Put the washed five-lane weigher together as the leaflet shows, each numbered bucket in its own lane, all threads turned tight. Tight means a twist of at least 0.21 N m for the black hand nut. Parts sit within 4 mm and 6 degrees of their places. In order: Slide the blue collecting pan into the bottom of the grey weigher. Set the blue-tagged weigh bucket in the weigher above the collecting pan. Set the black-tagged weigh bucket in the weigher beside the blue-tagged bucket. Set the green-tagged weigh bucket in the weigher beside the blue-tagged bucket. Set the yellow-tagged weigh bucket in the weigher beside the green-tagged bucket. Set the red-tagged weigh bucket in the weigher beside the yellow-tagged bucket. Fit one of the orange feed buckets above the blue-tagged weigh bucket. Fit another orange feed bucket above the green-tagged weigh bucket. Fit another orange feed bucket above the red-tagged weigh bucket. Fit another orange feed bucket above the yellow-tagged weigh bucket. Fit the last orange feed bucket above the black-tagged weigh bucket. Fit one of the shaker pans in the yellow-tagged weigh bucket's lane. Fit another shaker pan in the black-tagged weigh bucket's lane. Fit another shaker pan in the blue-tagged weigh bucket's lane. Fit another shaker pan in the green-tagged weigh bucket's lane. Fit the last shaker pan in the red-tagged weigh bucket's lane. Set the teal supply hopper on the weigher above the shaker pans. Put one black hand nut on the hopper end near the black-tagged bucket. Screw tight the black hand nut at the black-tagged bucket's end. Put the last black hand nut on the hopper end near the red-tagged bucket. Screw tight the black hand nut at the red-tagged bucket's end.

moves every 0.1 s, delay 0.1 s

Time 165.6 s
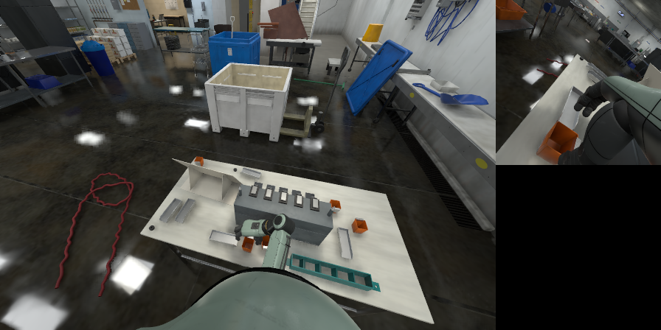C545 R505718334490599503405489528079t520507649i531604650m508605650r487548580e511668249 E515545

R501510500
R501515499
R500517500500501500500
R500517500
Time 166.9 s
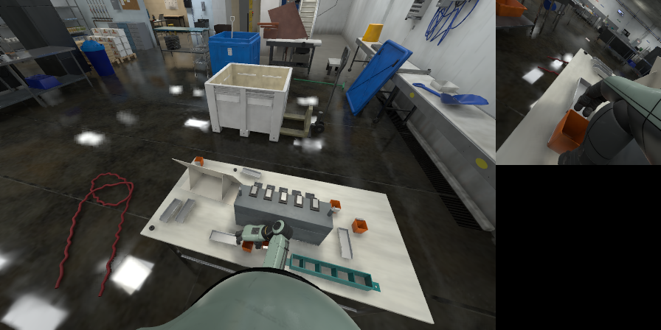C545 R505730334490599503405489529078t520507649i531604650m508604650r487548580e511668249 E515545

Rt500511500i500490500m500489500
Rt500511500i500489500m500489500
Rt499510500i500489500m500489500
Rt499509500i500494500m500495500
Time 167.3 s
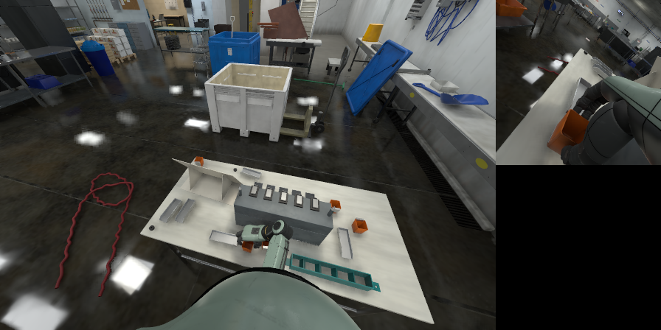C545 R505730334490599503405489529055t520519649i531593650m508592650r487548580e511668249 E515545

Rt500502499i499499499m500499499r500500499
Rt501508499i499497499m500497499r500500497
Rt502514498i499494499m500494498r500500496
Ri499493499m500493498
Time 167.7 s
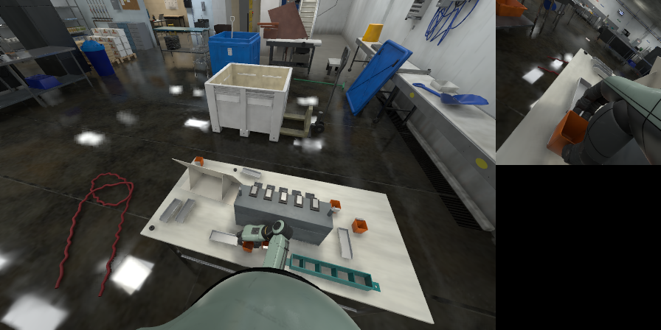C545 R505730334490599503405490529052t519519649i531590650m508590650r487548579e511668249 E515545

Rt501516498i499491499m500491498r500500496
hold
Rr500500497
Rt501517497r500501497
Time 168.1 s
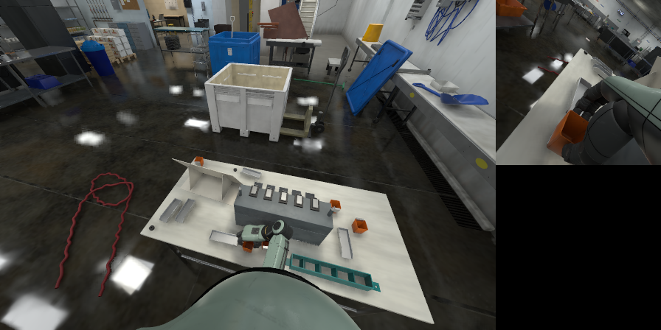C545 R505730334490599503405489529050t520520649i531589650m508589650r487548574e511668249 E515545

R500498500
R500490501r500501497
R500479500
R501465499500502500500t501516498r500501497
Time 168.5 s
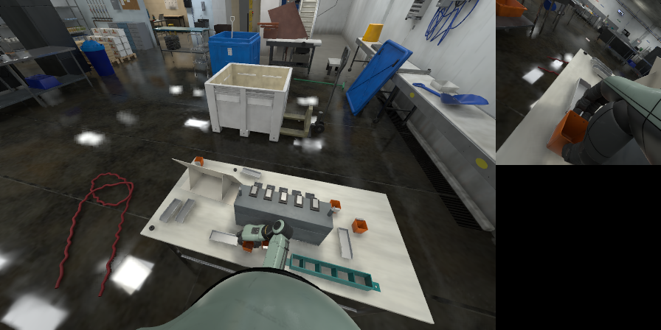C545 R505727334490599503405489529050t520520649i531589650m508589650r487549570e511668249 E515545

R502454498500505500500
R503446497500507501500
R504441497499509501500t501517497r500502499
R506439498499513501500
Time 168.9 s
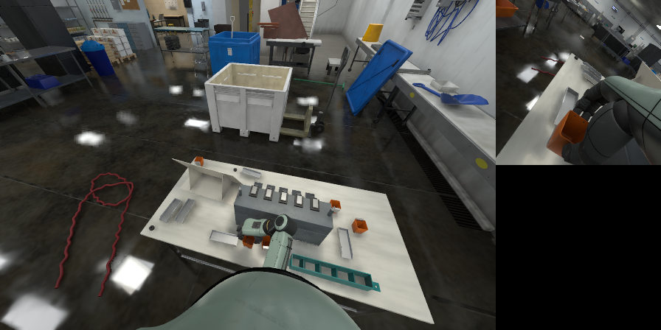C545 R506709333490599504407489535050t520520649i531589650m508589650r487550568e510668247 E515545

R508440499500516502500
R510441501501519502500
R513441505501523501500
R516445512501528502500
